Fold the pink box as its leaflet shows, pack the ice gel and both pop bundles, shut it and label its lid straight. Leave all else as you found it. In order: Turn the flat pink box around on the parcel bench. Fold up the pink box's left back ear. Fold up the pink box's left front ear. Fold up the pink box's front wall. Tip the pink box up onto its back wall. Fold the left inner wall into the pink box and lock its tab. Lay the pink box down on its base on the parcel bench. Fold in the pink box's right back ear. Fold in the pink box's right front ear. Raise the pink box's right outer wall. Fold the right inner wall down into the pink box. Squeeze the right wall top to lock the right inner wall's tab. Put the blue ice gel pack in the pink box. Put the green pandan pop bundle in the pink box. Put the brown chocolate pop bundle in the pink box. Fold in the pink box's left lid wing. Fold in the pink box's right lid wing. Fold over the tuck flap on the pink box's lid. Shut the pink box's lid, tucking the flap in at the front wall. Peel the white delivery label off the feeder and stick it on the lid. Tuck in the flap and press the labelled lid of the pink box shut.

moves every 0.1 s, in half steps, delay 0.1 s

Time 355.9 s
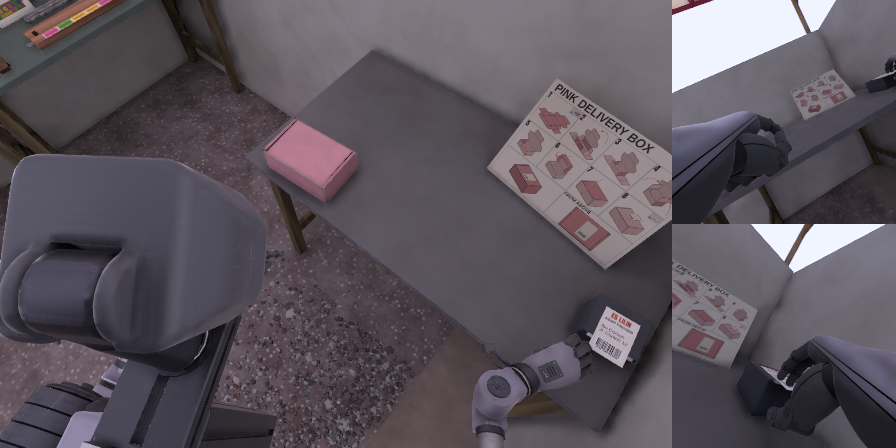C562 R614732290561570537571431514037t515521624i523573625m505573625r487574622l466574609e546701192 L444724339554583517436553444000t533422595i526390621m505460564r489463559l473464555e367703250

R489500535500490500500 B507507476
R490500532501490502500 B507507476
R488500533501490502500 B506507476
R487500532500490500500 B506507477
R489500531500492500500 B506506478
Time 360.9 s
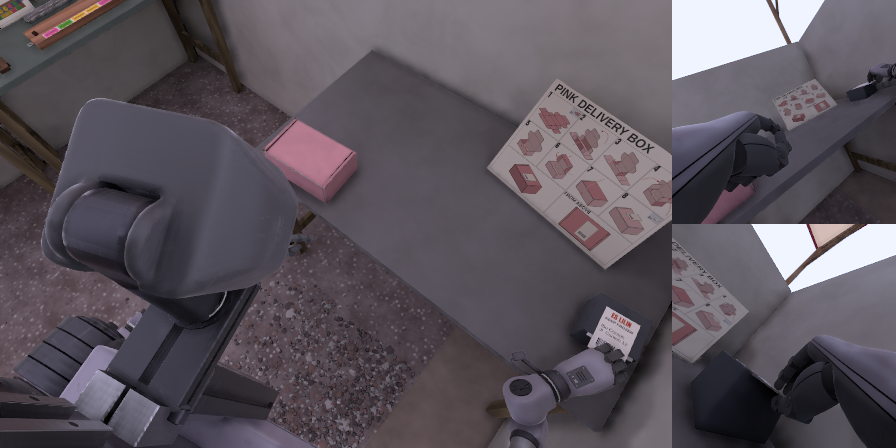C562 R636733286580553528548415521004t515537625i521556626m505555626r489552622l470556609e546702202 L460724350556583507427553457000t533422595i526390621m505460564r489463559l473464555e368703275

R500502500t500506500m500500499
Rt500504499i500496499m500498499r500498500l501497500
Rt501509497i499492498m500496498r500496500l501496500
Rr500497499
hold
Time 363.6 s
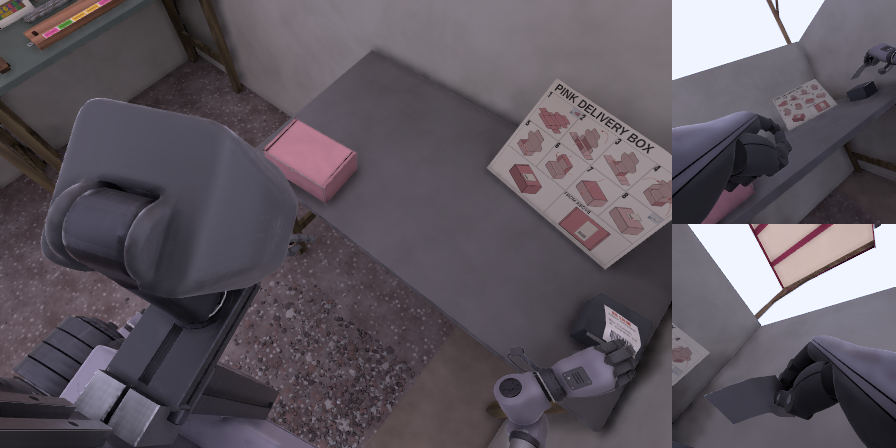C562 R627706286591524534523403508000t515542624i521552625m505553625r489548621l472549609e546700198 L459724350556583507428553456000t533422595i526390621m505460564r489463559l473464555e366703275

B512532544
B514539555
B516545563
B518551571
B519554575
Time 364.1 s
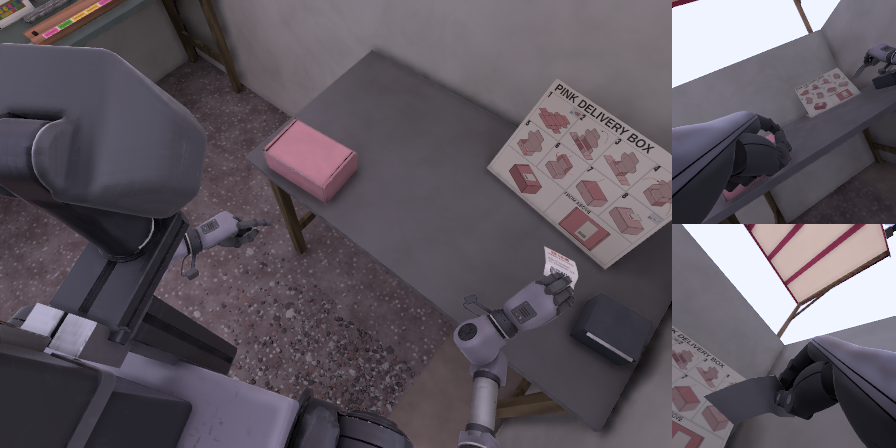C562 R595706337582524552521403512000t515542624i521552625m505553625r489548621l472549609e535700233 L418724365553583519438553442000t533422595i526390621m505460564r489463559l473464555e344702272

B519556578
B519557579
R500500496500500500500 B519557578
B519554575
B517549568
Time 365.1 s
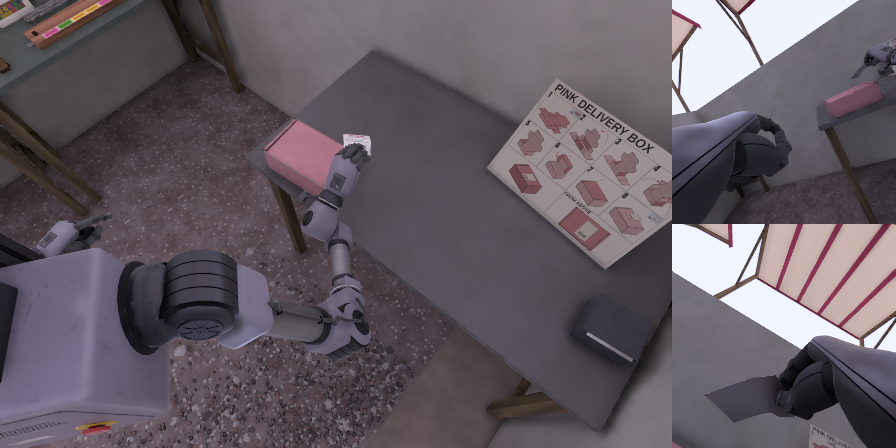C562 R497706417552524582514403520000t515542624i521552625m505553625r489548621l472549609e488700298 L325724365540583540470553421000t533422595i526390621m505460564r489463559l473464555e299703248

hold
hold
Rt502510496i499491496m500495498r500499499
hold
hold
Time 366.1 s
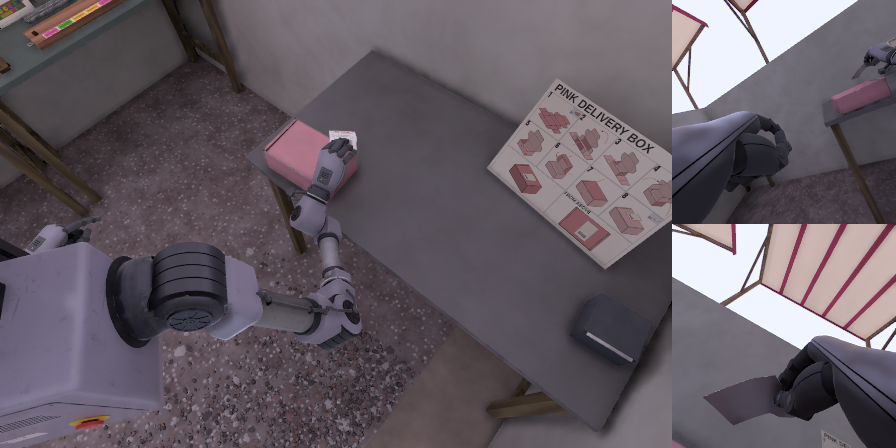C562 R491707420551524582522404515000t515541624i521551625m505553625r489547620l472549609e481703301 L323724364539583541471553420000t533422595i526390621m505460564r489463559l473464555e299703248

R462518518517516532500
R455518522513520529500
R444518523511524526500
R436514520505528513500
R438508515496532497500
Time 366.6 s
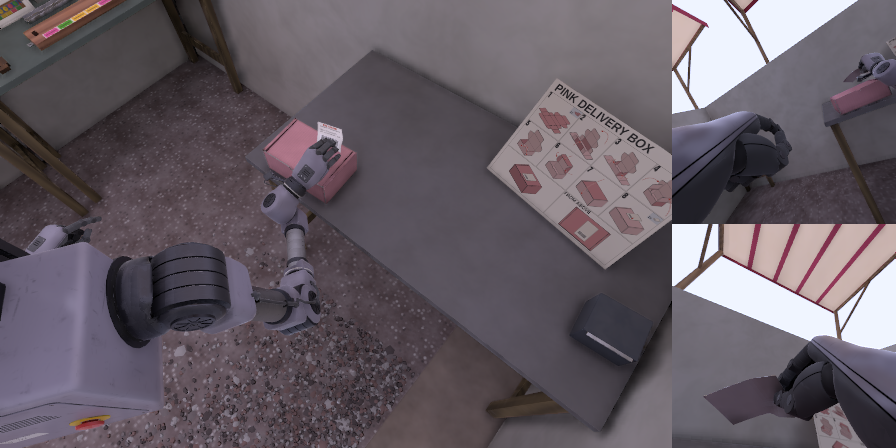C562 R480711425559527576544410498000t515541624i521551625m505553625r489547620l472549609e458709313 L322724364539583541471553420000t533422595i526390621m505460564r489463559l473464555e299703248

R447502508488532486500
R458498502484528479500
R466498500482526475500
R474498498482526475500
R479496500482526475500
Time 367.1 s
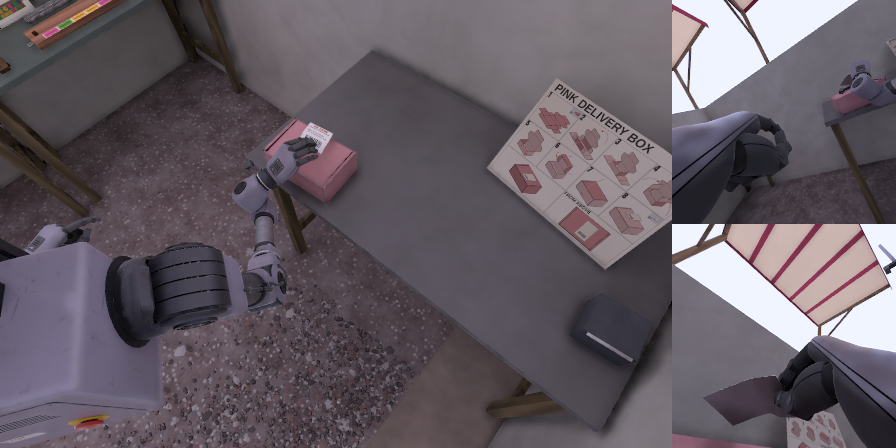C562 R469712426580523555529404498000t515541624i521551625m505553625r489547620l472549609e444708324 L322724364539583541471553420000t533422595i526390621m505460564r489463559l473464555e299703248

R482496500482524475500
R484498500482522475500
R486498499482520478500
R490498498488514486500
R497500499
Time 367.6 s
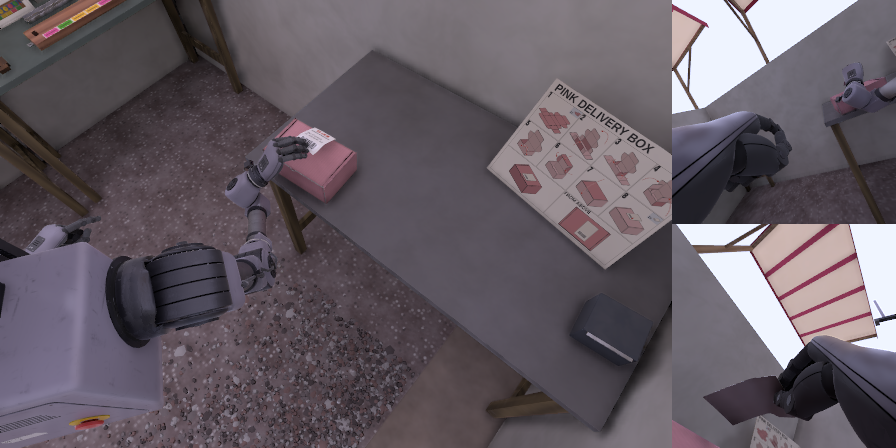C562 R465710425593512534509401510000t515541624i521551625m505553625r489547620l472549609e440705331 L322724364539583541471553420000t533422595i526390621m505460564r489463559l473464555e299703248

hold
hold
hold
R499514503
R499526503
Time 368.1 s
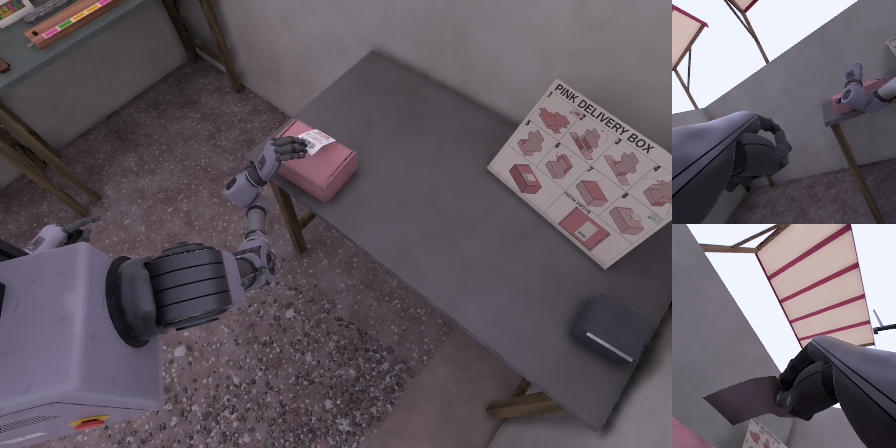C562 R465711425594512533509401511000t515541624i521551625m505553625r489547620l472549609e439704332 L322724364539583541471553420000t533422595i526390621m505460564r489463559l473464555e299703248

R499532503500498500500
R499532503498498501500
R496534500490498507500
R494530497482500514500
R494526494479500516500
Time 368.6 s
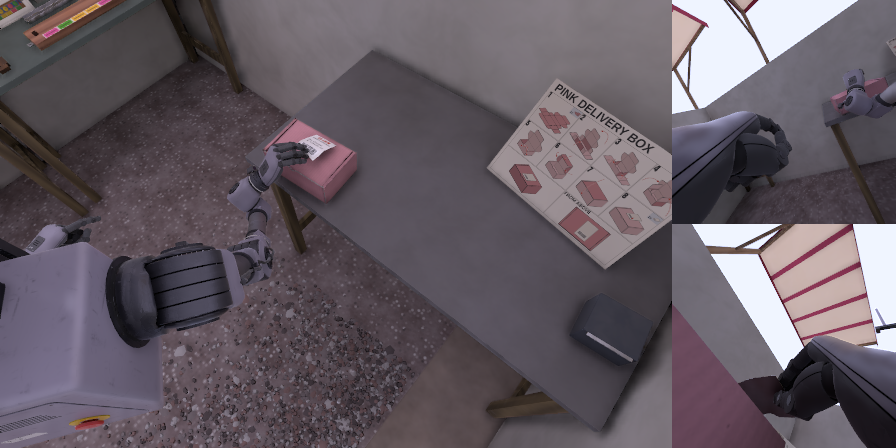C562 R465719425593516534511402515000t515541624i521551625m505553625r489547620l472549609e438704333 L323724364539583541471553420000t533422595i526390621m505460564r489463559l473464555e299703248

R497520495481500515500
R499510498489500508500
hold
R500500500
hold
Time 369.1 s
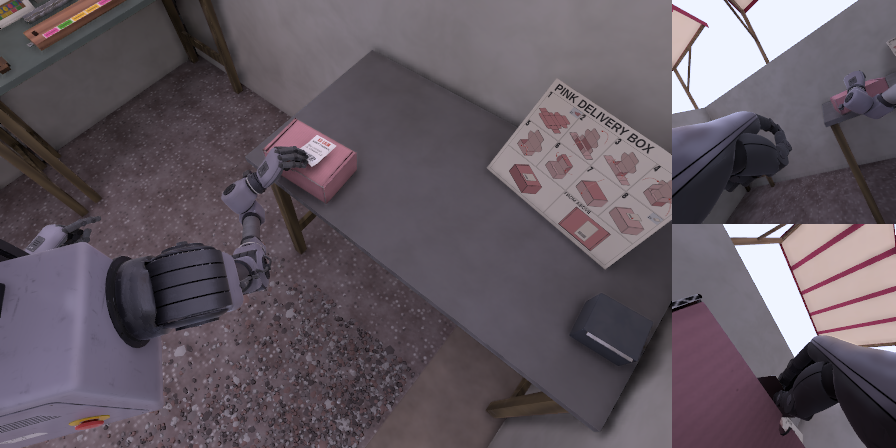C562 R464723424591527531520405525000t515541624i521551625m505553625r489547620l472549609e437705330 L322724364539583541471553420000t533422595i526390621m505460564r489463559l473464555e299703248

hold
hold
R504504495492496506500
R509508491483492511500
R506510490476492515500
R503508496474496516500t501508498i500494498m500497498r500501500
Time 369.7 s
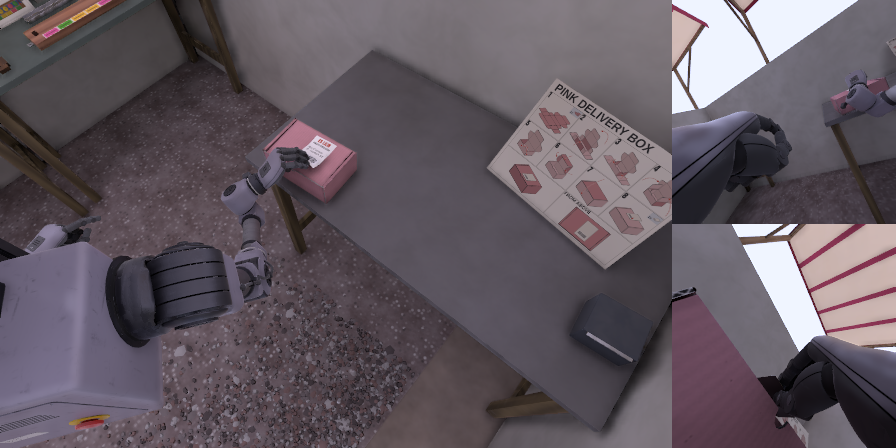C562 R465724423588537531525410536000t515541623i521551625m505552625r489547620l472549609e438708323 L323724364539583541471553420000t533422595i526390621m505460564r489463559l473464555e299703248

R501500502483500511500t500503499i500498499m500499499r500501500
R500492500t500499500i500500499m500501500
R499490498i500501500l500501500
R499492498t500499500m500501500r500501500l500502500
R500492500t500499500i500501500m500502500
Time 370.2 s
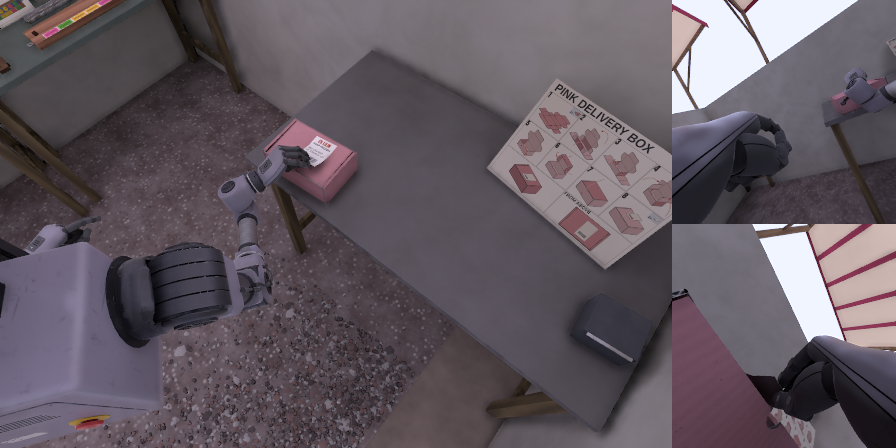C562 R465723423586543529529414542000t515539624i521553625m505553625r489548620l471550609e438709321 L323724364539583541471553420000t533422595i526390621m505460564r489463559l473464555e299703248

R499494498t499497500i500503500m500504500r500503500l499504500
R494492492t499492500i501508500m500507500r499508500l499507500
R490488485t499491500m500507500l498509500
R485484481t499491500r499509501l499506500
R485484481t499494500r499508501l499506500
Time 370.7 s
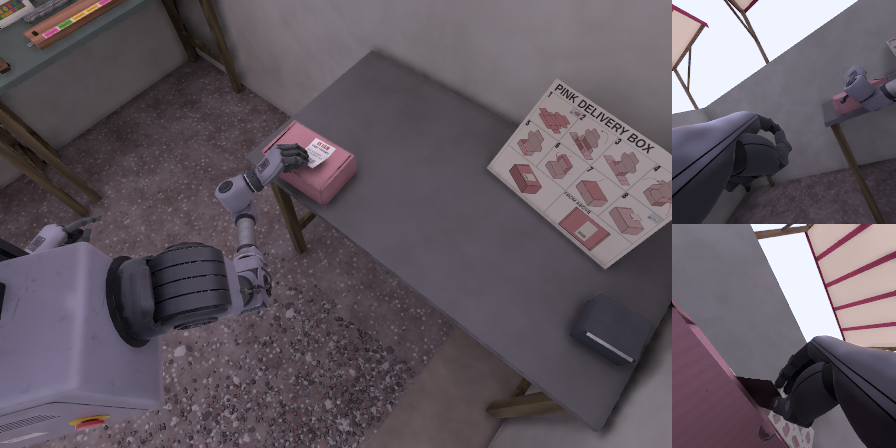C562 R463721421586543529529414542016t515530624i522561625m505561625r488556620l470558609e437709319 L323724364539583541471553420000t533422595i526390621m505460564r489463559l473464555e299703248

R486484482t499496500l499504500
R487486484r500503501
R492490489t499500500
Rt499501500l500501500
Rt499502500
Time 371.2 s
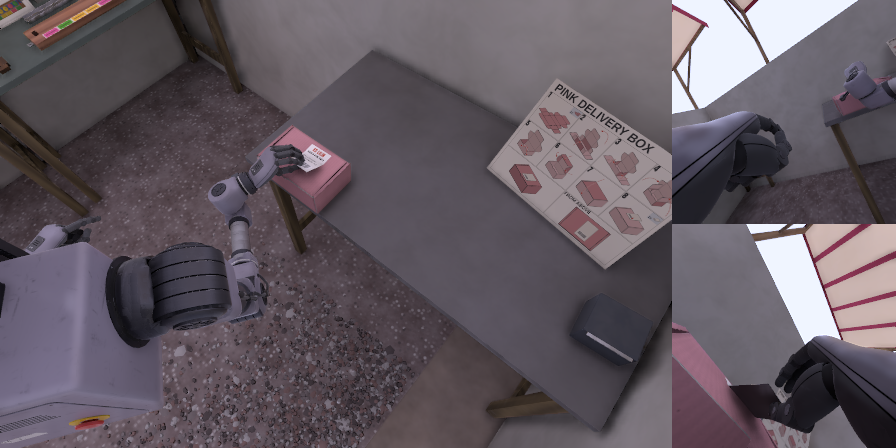C562 R461718418586543529529414542020t515527624i522561625m505562625r488562622l469563609e435710315 L322724364539583541471553420000t533422595i526390621m505460564r489463559l473464555e299703248

Rt499503500
R499498498t499503500
R494494492t499503500
R487488484t499503500
R483484482
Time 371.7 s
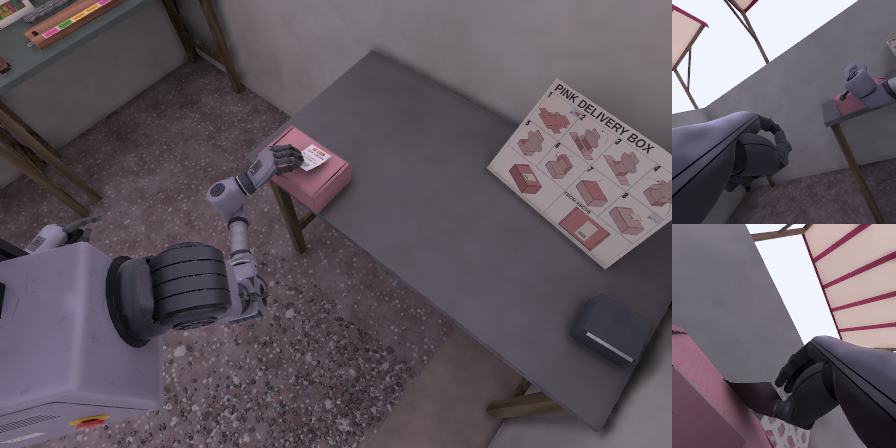C562 R459716415586543529529414542016t514531624i522561625m505562625r488562622l469563609e434710314 L322724364539583541471553420000t533422595i526390621m505460564r489463559l473464555e299703248

R483482482
R484482483
R486484482t501500500
R492490489
hold
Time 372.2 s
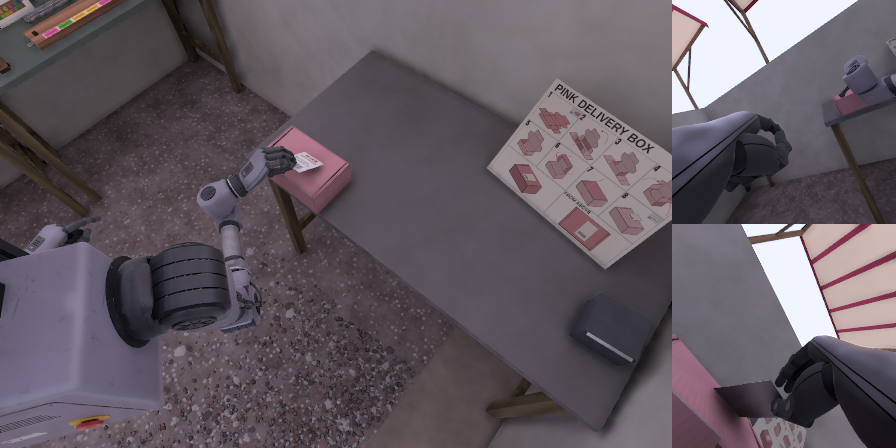C562 R456712412585543529529414542015t515532624i522561625m505562625r488562622l469563609e431711310 L322724364539583541471553420000t533422595i526390621m505460564r489463559l473464555e299703248

R500500500
hold
Rt500499500
R500502500
R497510499
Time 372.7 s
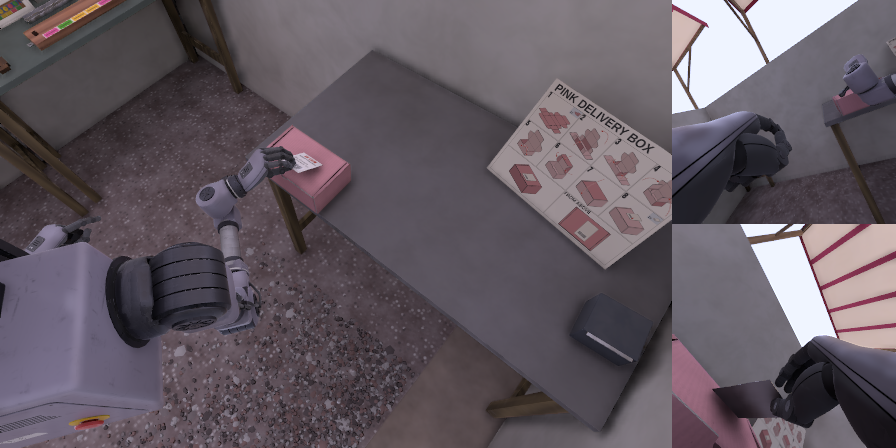C562 R456713412586543529529414542016t515531624i522561625m505562625r488562622l469563609e431711310 L322724364539583541471553420000t533422595i526390621m505460564r489463559l473464555e299703248

R496520497
R496526497
R499528498
R501526502
R506524506
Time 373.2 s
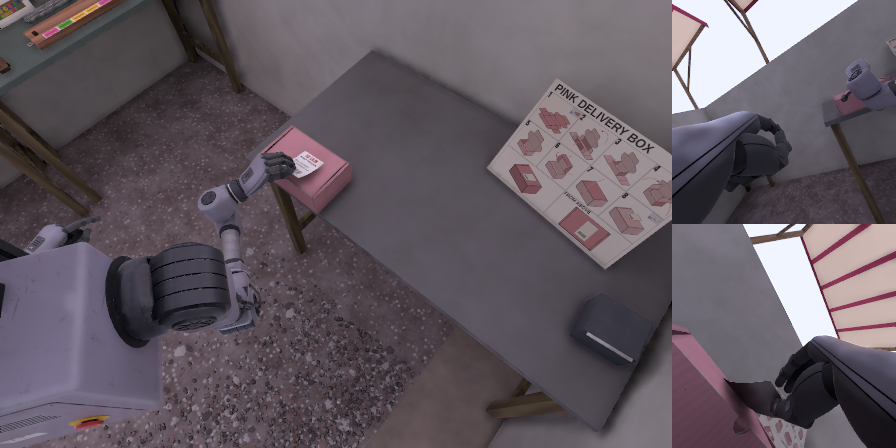C562 R455719411586543529529414542016t515531624i522561625m505562625r488562622l469563609e432711310 L322724364539583541471553420000t533422595i526390621m505460564r489463559l473464555e299703248

R509520513
R511518517
R512516518
R511512517
R508508511
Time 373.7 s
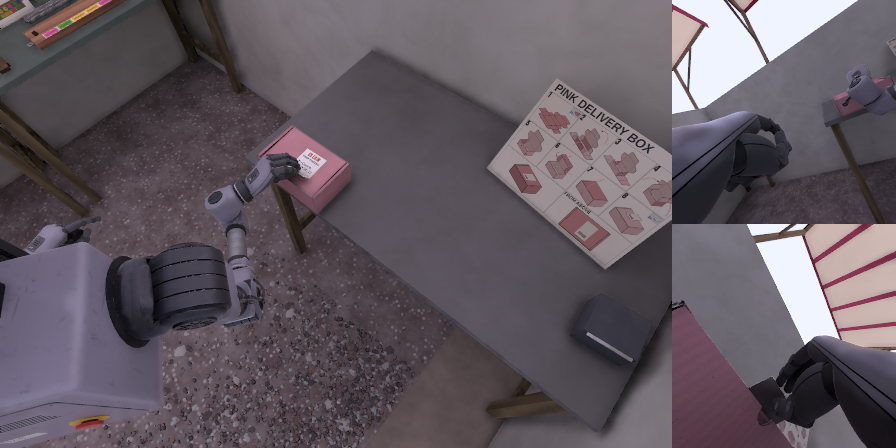C562 R458723415586543528529414542011t513535623i522561625m505562625r488562622l469563609e434710314 L322724364539583541471553420000t533422595i526390621m505460564r489463559l473464555e299702248

Rt502495501
Rt503492501
Rt503491502
R500504500497498504500t503490502
R503496501494496514500t503490503
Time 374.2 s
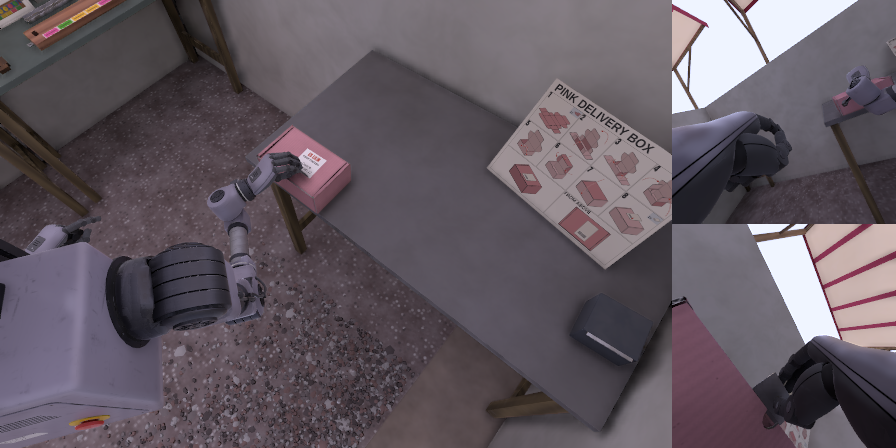C562 R459723416585544529530415543012t514535623i522561625m505562625r488562622l469563609e434710315 L323724364539583541471553420000t533422595i526390621m505460564r489463559l473464555e299703248

R504488500488492524500t504490503
R506490499486490530500t503490502
R505494497485490531500t502492502
R504498498485490531500
R504498500485490531500t500495501
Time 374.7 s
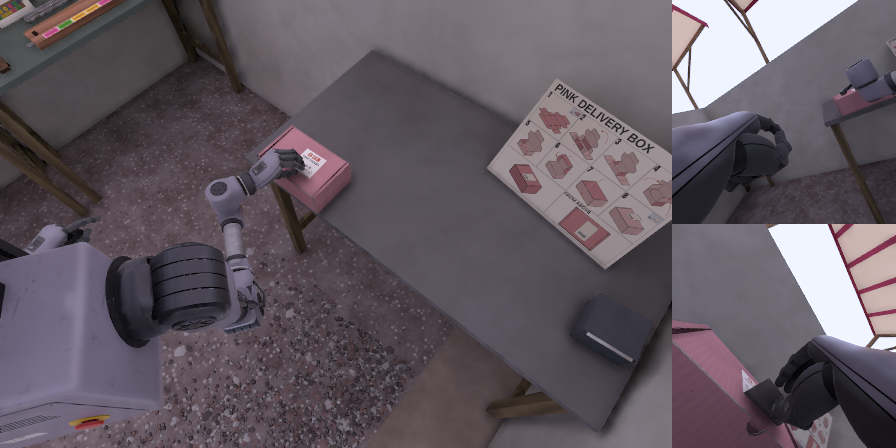C562 R459722416569566528546429554020t517527625i522561625m505562625r488562622l469563609e434711309 L322724364539583541471553420000t533422595i526390621m505460564r489463559l473464555e299703248

R506500499486490530500t500498500
R506500499486490530500t499503500i500499500m500499500r500498500l500498500
R504500498486490530500t498508499i500496500m500496500r500494500l501495500
R501500497487490527500t498508499
R498500496491494516500t499508499i500495500m500496500r501494500l501495500
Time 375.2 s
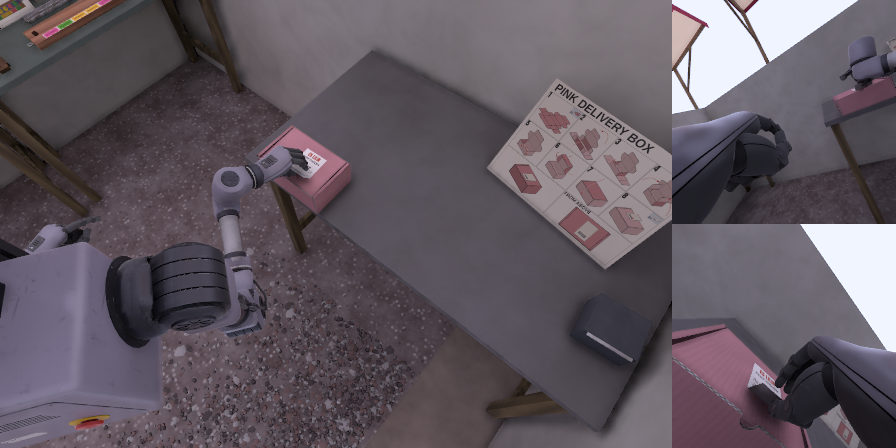C562 R459723415546585525557450566012t516532625i521559625m505559625r488557622l469559609e435712308 L322724364539583541471553420000t533422595i526390621m505460564r489463559l473464555e299703248

R497502495t499506500i500495500m500496500r501494500l501495500
R497502495i500495500m500496500l501495500
R496502497t500505500i500495500m500496500l501495500
Rt500506500i500496500m500496500
R500500500t500506500i500499500m500496501
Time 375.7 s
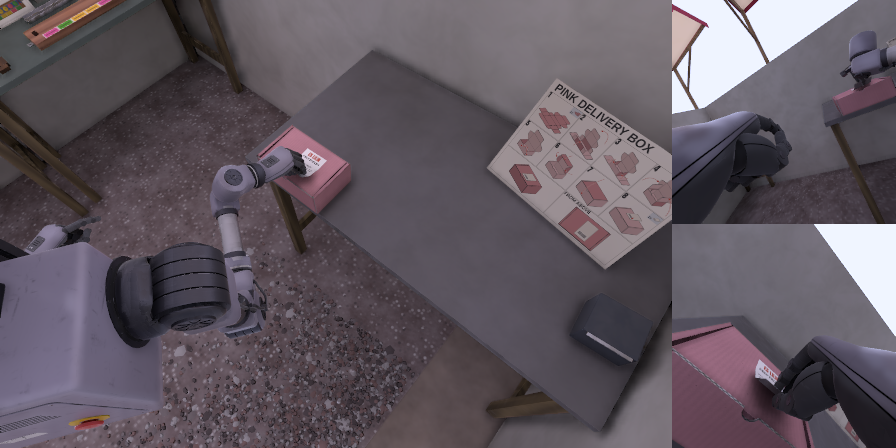C562 R459723414543587523557453567000t515539625i521553626m505553625r489551622l471552609e435712308 L322724364539583541471553420000t533422595i526390621m505460564r489463559l473464555e299703248

Rt501505498i500496498m500500499r500497500l501497500
R500498500t501510496i499493497m500499499
R503490501t502514494i499491496m500498497
R505482504
R506476506i499490496m500496498r500498500l500499500
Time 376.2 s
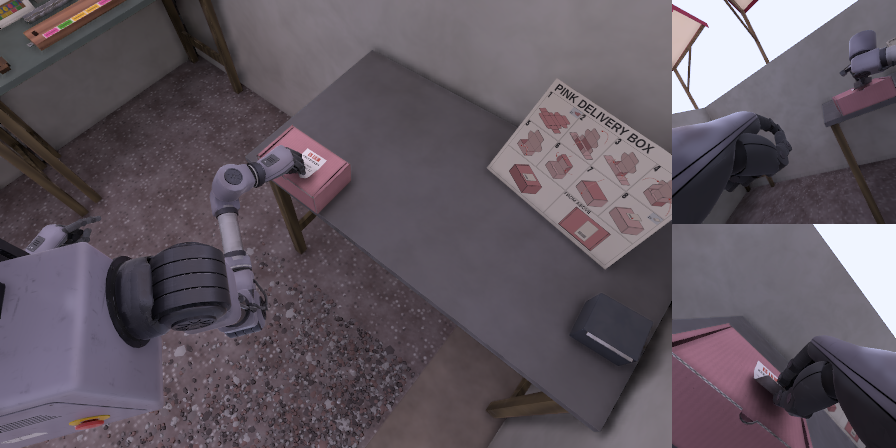C562 R459721415544587524557453567000t515541624i521553625m505553625r489549622l471549609e435711309 L322724364539583541471553420000t533422595i526390621m505460564r489463559l473464555e299703248

R503476505
R501486502
hold
hold
hold
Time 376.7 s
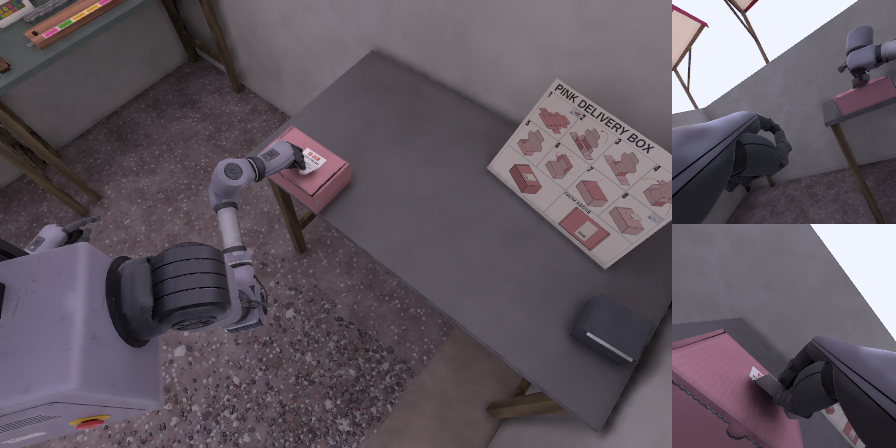C562 R460718416544587524557453567000t515542624i521552625m505553625r489547622l472549610e435711310 L323724364539583541471553420000t533422595i526390621m505460564r489463559l473464555e299703248

R506484508
R512470514
R515462519
R514464518
R513462516
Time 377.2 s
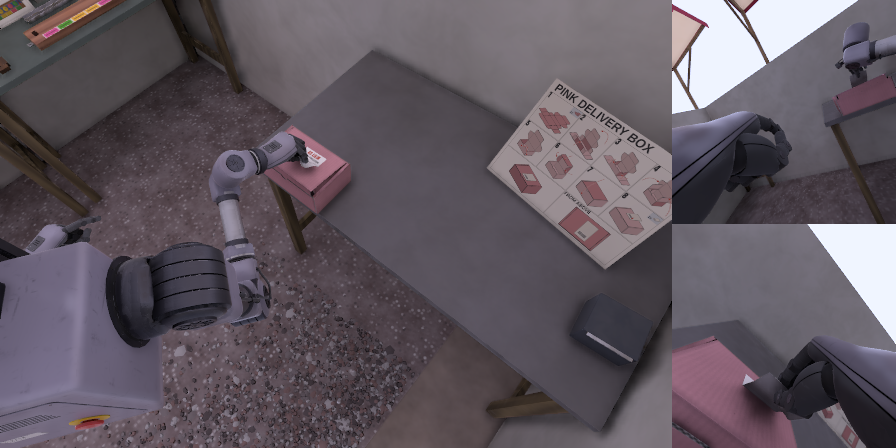C562 R463712419543587523557453567000t515542624i521552625m505553625r489547622l472549610e438710315 L323724364539583541471553420000t533422595i526390621m505460564r489463559l473464555e299703248

R513460516
R516464521
R518472525500502500500
R520480530500504500500
R520484530500506500500
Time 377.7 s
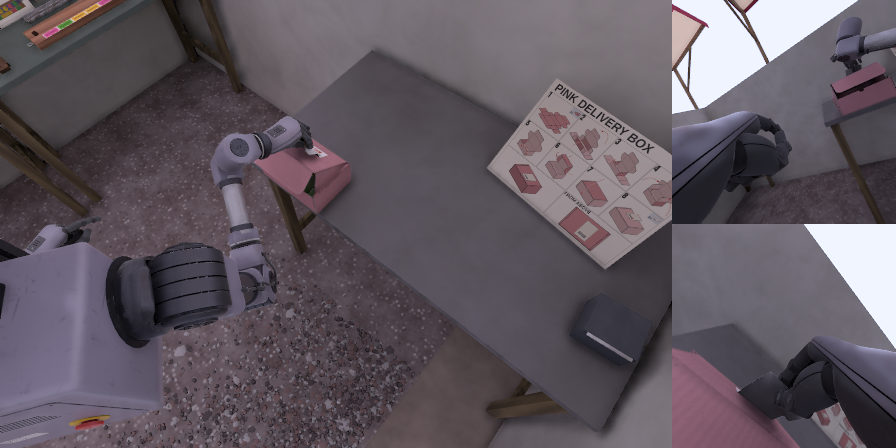C562 R468704425544587523559453566000t514542624i521552625m505553625r489547622l472549610e442708324 L323724364539583541471553420000t533422595i526390621m505460564r489463559l473464555e299703248

R513492520
hold
hold
R496500502
R496500502
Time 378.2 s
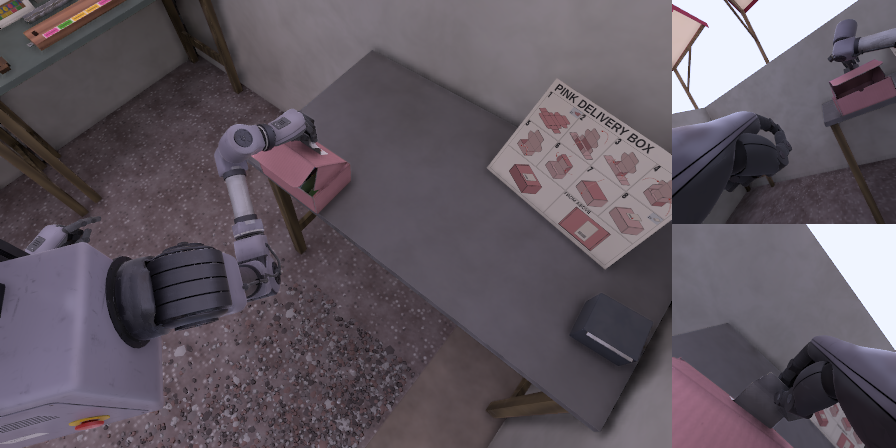C562 R469703427544587522560453565000t514542624i521552625m505553625r489547622l472549610e443707327 L323724364539583541471553420000t533422595i526390621m505460564r489463559l473464555e299703248

R493496495497500504500
R489494488493498508500
R487492484490498510500
R489492483490498510500t502509497i499493498
R492494489494498506500t500503499i500498499m500499499
